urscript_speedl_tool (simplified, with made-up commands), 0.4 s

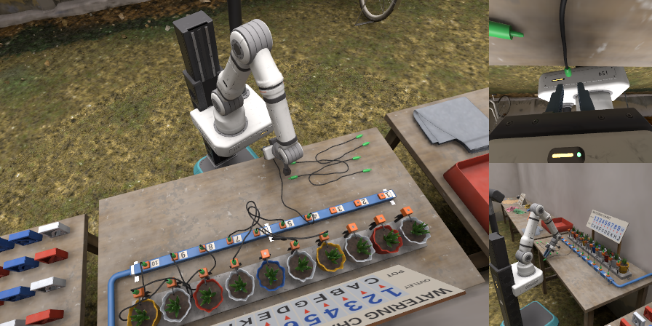R 60 926 641, -28 74 61, -91 0 -42, 24. Base. Camera 969, -4 85 52, 100 5 0

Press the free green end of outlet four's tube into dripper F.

speedl(in_tool([0.040, -0.005, 0.039, -0.04, 0.00, -0.05]), a=5)
rq_move(198)
set_base([0.000, 0.000, 0.000])
